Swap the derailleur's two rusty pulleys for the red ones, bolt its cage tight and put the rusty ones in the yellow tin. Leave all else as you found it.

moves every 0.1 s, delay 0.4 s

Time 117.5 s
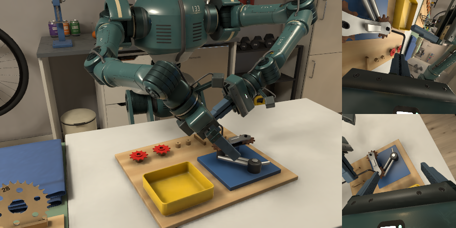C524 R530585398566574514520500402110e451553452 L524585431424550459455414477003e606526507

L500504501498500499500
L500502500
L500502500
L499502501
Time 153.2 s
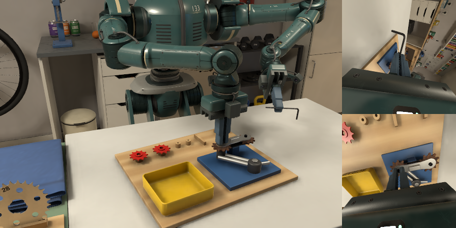C524 R531597420500600500577500563006e463544452 L577585446493548413497413452003e628527543

R500501500500525500510
R500501500500550500507
R501500500500559500500
R500499500500560500500
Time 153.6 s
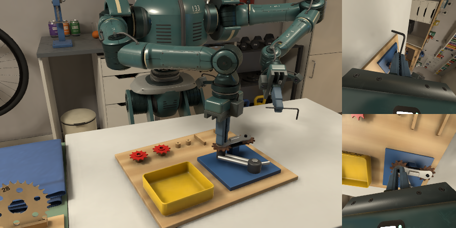C524 R531597420500600500562500578006e463544452 L577585446493548413497413452003e628527543

R500500500500560500500
R500500500500560500500
R500500500499560500500
R500500500499560500500
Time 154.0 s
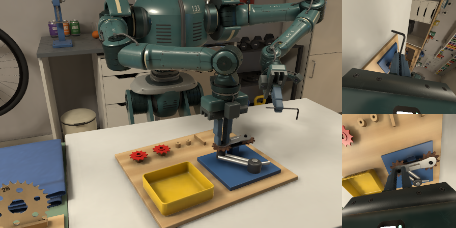C524 R531597420500600500598500520013e464545452 L577585446493548413497413452003e628527543

R500500500500559500500
R500500500500560500500
R500500500500559500500e502507501
R500500500500559500500
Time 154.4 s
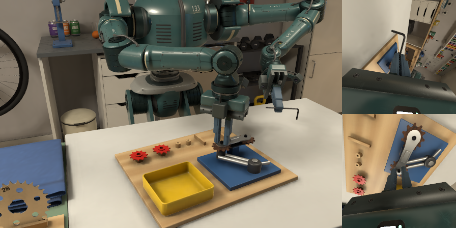C524 R531597420500600500576500435013e464546452 L577585446493548413497413452003e628527543

R500500500500560500500
R501500500499559500500
R501500500499560500500
R500500500500560500500
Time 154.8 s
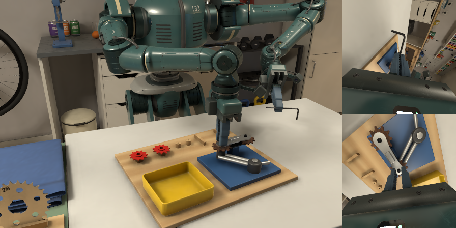C524 R531597420500600501485501401013e464548453 L577585446493549413497413452003e628527543

R499500500500559500500
R500500500500560500500
R500500500500560500500e503508502
R500500500500559500500
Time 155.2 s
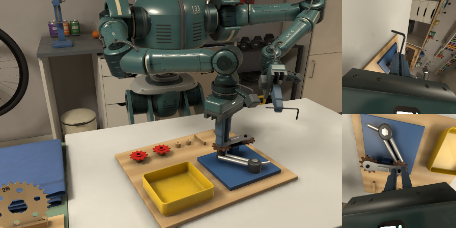C524 R531597420500600500420500440013e464550453 L577585446493548413497413452003e628527543

R500500500500559500500
R500500500500559500500
R500500500500560500500
R500500500500551501486
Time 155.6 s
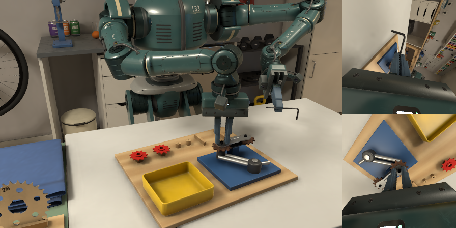C524 R531597420500600500403500526013e465552454 L577585446493548413497413452003e628527543

R500500500500509500500
R500500500500466500500
R500500500500444500500
R500500500500441500500
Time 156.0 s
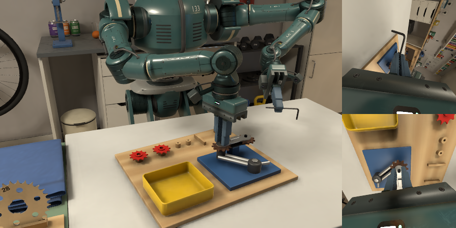C524 R531597420500600500458500591012e466554455 L577585446493549413497413452003e628527543

R500500500500441500500
R500500500500441500500
R500500500500441500500
R500500500500441500500
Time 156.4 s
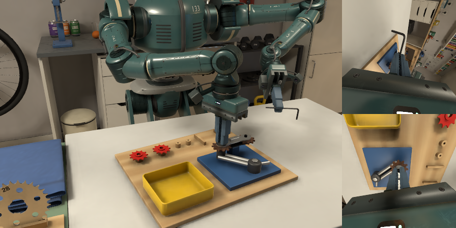C524 R531597420500600500420500560006e465552454 L577585446493548413497413452003e628527543

R500500500500441500500e502498499
R500500500500440500500
R500500500500441500500
R500500500500440500500
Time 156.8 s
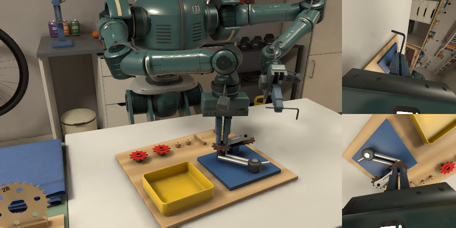C524 R531597420500600500403500476006e464549453 L577585446493548413497413452003e628527543

R500500500500441500500
R500500500500440500500
R500500500500441500500
R500500500500441500500
